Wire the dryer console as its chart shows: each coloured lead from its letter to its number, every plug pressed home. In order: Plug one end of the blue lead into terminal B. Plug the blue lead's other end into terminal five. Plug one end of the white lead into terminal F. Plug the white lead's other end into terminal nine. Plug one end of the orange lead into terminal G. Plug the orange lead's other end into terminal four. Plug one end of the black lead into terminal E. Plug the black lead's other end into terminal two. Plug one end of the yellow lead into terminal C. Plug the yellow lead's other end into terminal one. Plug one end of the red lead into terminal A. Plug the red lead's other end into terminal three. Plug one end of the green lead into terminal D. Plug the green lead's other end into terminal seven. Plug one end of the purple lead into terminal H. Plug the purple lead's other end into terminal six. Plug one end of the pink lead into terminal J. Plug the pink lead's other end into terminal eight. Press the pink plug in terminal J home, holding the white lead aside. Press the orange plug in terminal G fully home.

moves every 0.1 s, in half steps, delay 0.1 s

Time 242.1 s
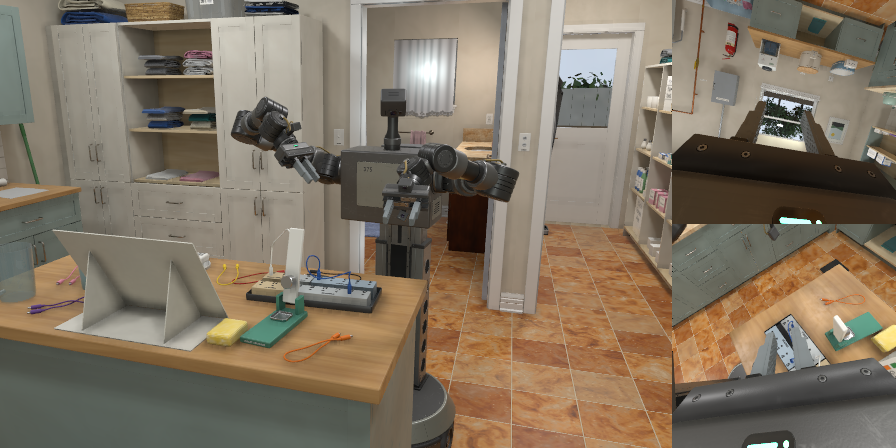C514 R484565641557568453436500423021e422533732 L535572548471534411595500469050e615564628

hold
B500500495
B500500481
L496500502 B500500462
R493500505 L491498504 B500500449
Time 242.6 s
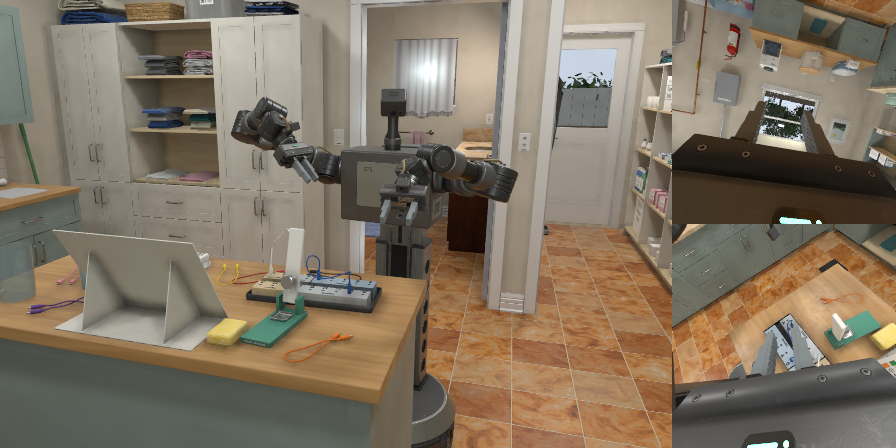C514 R482565642556568452434500424021e421533735 L531572548469534411594501467050e612564627

L489498505499500498500 B500500445
B500500452
B500500469
L511500495 B500500488
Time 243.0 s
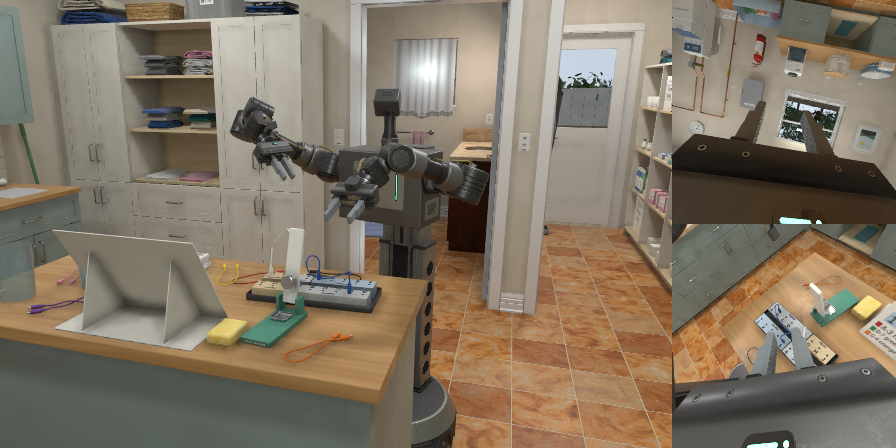C514 R462565656548567444424500435021e418533757 L496572556456534417589500453050e590564621

R510500493 L515500494
hold
L500500500
hold
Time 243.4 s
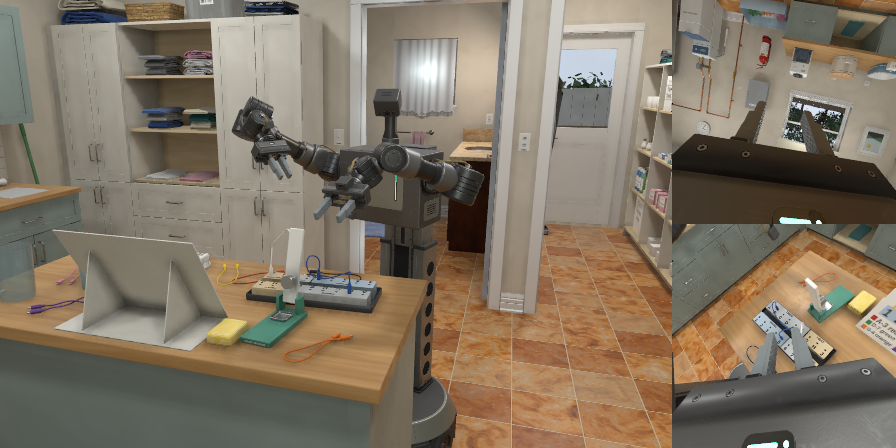C514 R462565657547568443423500437021e418533759 L494572556455534418588500452050e587564620

hold
hold
hold
hold
